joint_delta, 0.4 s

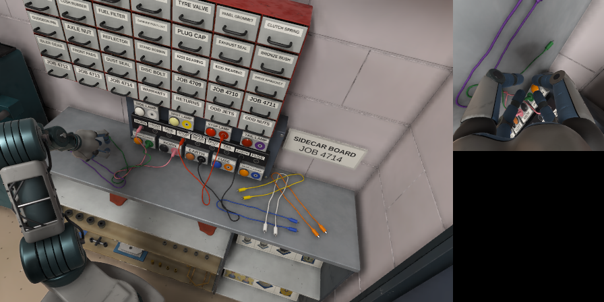R joints -75 28 25 113 33 8 52, 559 371 801, 70 -6 -72, 66 -33 67, 33, tips 0 -26 157, 22 0 158, 0 26 158, -22 0 157. Torso joints 438. Base. Camera -96 -232 1644, 70 12 -70, 30 -94 14

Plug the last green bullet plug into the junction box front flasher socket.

R576413605272447726362501t500500500m500500500r500500500 B500500500
